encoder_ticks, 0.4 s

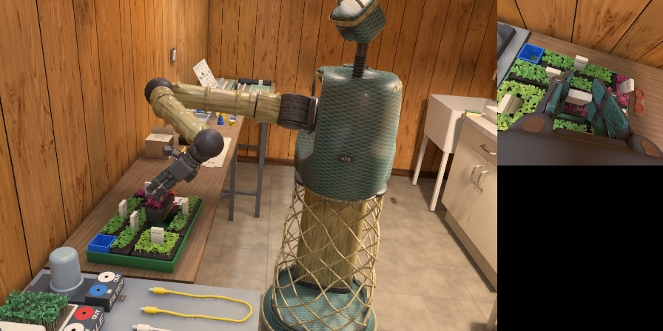R joints 118 80 60 127 57 113 124, 563 -570 991, 6 -69 -72, -99 -10 1, 36. Torso joints 605. Base. Camera 1628 -69 1575, -90 -18 -39, -22 97 6
3394,2953,2728,3491,2702,3335,3457,36,605,0,0,2048

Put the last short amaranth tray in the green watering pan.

3389,2950,2725,3490,2700,3330,3463,26,605,0,0,2048
